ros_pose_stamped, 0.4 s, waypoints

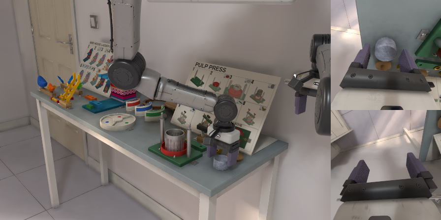R 157 -248 248, -1 -4 -100, 54 84 -4, 94. L 215 10 39, 0 0 -100, 46 89 0, 71. Base. Camera -732 -133 549, 88 32 -34, 34 -94 0
right_pose: {position: {x: 0.1574, y: -0.2479, z: 0.2477}, orientation: {x: 0.281, y: 0.959, z: -0.021, w: 0.000}}
right_gripper: {position: 0.0940}
left_pose: {position: {x: 0.2146, y: 0.0102, z: 0.0393}, orientation: {x: 0.236, y: 0.972, z: 0.000, w: 0.002}}
left_gripper: {position: 0.0714}
base: {forward: 0.0000, left: 0.0000, turn_left: 0.000}

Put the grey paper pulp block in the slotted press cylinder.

right_pose: {position: {x: 0.1576, y: -0.2482, z: 0.2475}, orientation: {x: 0.281, y: 0.959, z: -0.021, w: 0.001}}
left_pose: {position: {x: 0.2151, y: 0.0094, z: 0.0396}, orientation: {x: 0.235, y: 0.972, z: 0.000, w: -0.002}}
left_gripper: {position: 0.0484}
